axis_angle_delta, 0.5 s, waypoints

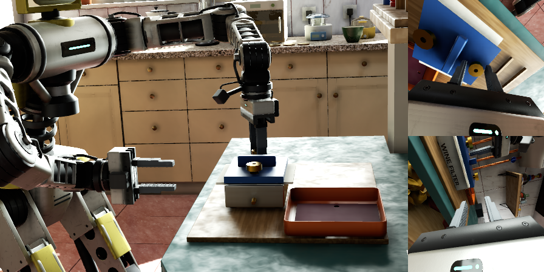R 373 -78 84, 95 30 0, 0 1 100, 40. L 495 100 96, 0 0 -100, -63 78 0, 42. Base. Camera 1087 -1208 469, -47 85 -22, 88 47 -6

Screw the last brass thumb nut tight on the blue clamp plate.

right position: 0.0 0.0 0.0
left position: 0.0 0.0 0.0; rotation: 0.00 0.01 1.00 56.8
base: 0.0 0.0 0.0
